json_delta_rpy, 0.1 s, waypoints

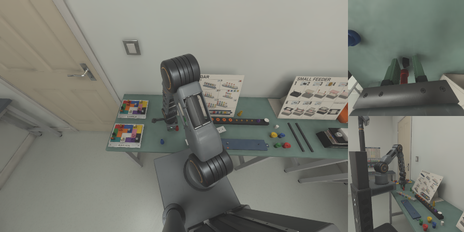R 393 51 27, 0 0 -100, 100 -9 0, 31. Base. Camera 7 146 785, 52 -16 -84, -30 -95 0

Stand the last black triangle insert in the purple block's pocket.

{"arm": {"position": {"x": 0.0, "y": -0.4, "z": -4.2}, "rotation": {"roll": 0.2, "pitch": -0.1, "yaw": -0.5}}, "base": {"forward": -0.1, "left": 0.0, "turn_left": 0.0}}
